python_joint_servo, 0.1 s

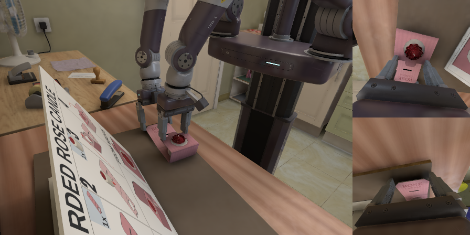R joints 7 36 49 82 65 20 -144, 427 -166 34, 9 30 -95, -96 28 -1, 88. L joints -30 56 11 82 4 29 -77, 460 -52 74, 0 -4 -100, 97 -24 1, 65. Torso joints 912. Base. Camera 849 313 434, -64 -58 -51, -70 72 5
right.servo_j([0.126, 0.626, 0.861, 1.437, 1.129, 0.355, -2.513])
right.gripper.move(0.088)
left.servo_j([-0.526, 0.985, 0.186, 1.439, 0.067, 0.506, -1.344])
left.gripper.move(0.065)
torso.move(0.912)
base.move(0.000, 0.000, 0.000)

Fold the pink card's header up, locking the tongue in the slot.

right.servo_j([0.126, 0.627, 0.859, 1.438, 1.127, 0.355, -2.510])
right.gripper.move(0.084)
left.servo_j([-0.469, 0.944, 0.224, 1.481, 0.317, 0.431, -1.514])
left.gripper.move(0.068)
